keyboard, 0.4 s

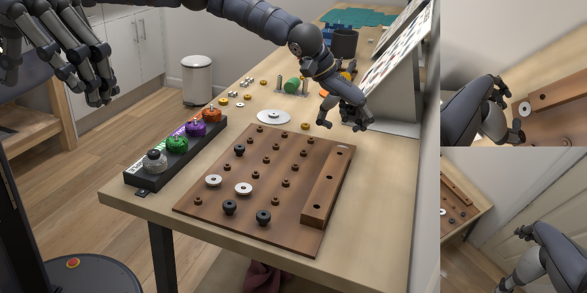R -169 141 368, 0 100 0, 96 0 -27, 96, tips 15 -12 123, 21 106 124, 4 106 125, -13 107 122, -28 104 102. L 274 414 757, 0 100 0, -96 0 28, 27, tips 16 -18 107, 16 -76 108, 6 -43 74, -10 -40 66, -22 -39 60. Base. Camera 472, 0 51 86, 100 1 0

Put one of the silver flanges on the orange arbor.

L> d6 f30 s2 q5
